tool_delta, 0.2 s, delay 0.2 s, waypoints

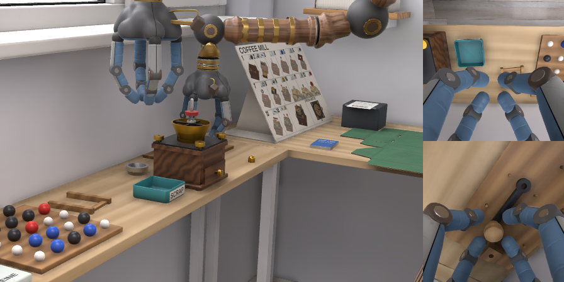R -1 420 1837, 0 100 -1, -81 0 58, 44, tips 0 -31 179, 31 0 179, 0 32 179, -31 0 179. L -119 232 1366, 0 100 -1, 32 -1 -95, 25, tips 0 22 179, 22 0 179, 0 -22 179, -22 0 179. Camera 461, 1 23 97, 100 -4 0

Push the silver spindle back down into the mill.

R508494462500500500493t500504500i496500500m500495500r503500500 L500500500t500500500i500500500m500500500r499500500
